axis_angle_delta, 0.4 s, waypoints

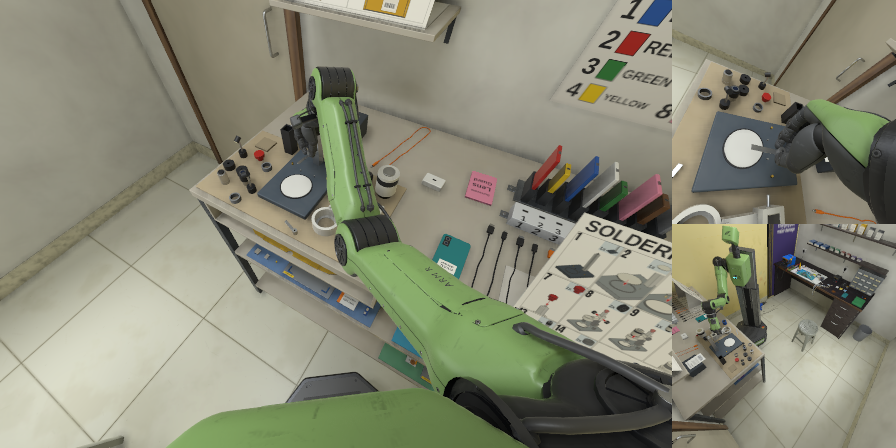R 675 2 160, -3 -5 -100, 88 47 -5, 4, tips 15 37 124, 23 56 125, 6 55 125, -10 42 56. Base. Camera 122 -7 614, 57 -6 -82, -11 -99 0

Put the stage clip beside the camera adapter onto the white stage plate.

position: 0.0 0.0 -3.5; rotation: 0.81 0.36 0.46 0.1; gripper: 0.0; thumb: 0.0 0.9 -0.3; index: -0.1 -0.6 -0.2; middle: 0.0 -0.4 -0.2; ring: 0.0 0.0 0.0
base: 0.0 0.0 -0.1
